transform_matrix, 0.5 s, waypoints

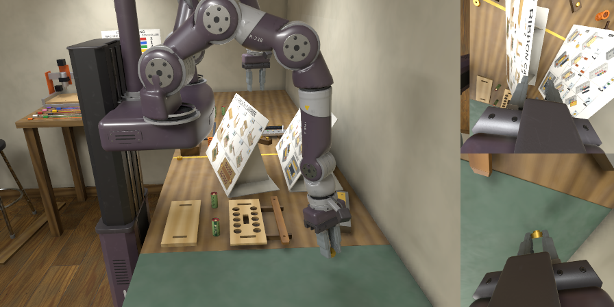R 430 -268 918, 18 -11 -98, 89 45 11, 22. L 301 360 1188, -1 0 -100, 98 21 -1, 37. Base. Camera 188 -994 1488, 0 92 -39, 100 -2 -3
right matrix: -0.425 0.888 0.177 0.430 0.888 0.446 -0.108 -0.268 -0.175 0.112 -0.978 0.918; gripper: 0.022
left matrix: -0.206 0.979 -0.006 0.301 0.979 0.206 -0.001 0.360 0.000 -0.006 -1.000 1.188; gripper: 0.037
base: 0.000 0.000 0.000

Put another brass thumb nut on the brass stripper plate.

right matrix: -0.446 0.823 0.352 0.432 0.734 0.561 -0.383 -0.272 -0.513 0.087 -0.854 0.919; gripper: 0.013
left matrix: -0.206 0.979 -0.007 0.301 0.979 0.206 -0.001 0.360 0.000 -0.007 -1.000 1.188
